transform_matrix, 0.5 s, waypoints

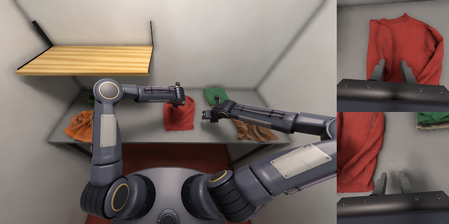R 467 -245 870, 42 12 -90, 9 -99 -9, 29. L 582 -50 878, 51 0 -86, -13 -99 -8, 36. Base. Head 0 52. Camera 48 -1 1468, 61 0 -79, 0 -100 0
right matrix: 0.903 0.089 0.421 0.467 0.042 -0.992 0.119 -0.245 0.428 -0.090 -0.899 0.870; gripper: 0.029
left matrix: 0.848 -0.131 0.514 0.582 -0.153 -0.988 0.000 -0.050 0.508 -0.079 -0.858 0.878; gripper: 0.036
base: 0.000 0.000 0.000
head: 0.000 0.908

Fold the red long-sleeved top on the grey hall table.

right matrix: 0.903 0.087 0.422 0.447 0.077 -0.996 0.041 -0.243 0.424 -0.004 -0.906 0.865
left matrix: 0.828 -0.155 0.539 0.623 -0.131 -0.988 -0.084 -0.101 0.545 -0.001 -0.838 0.872
head: 0.002 0.906
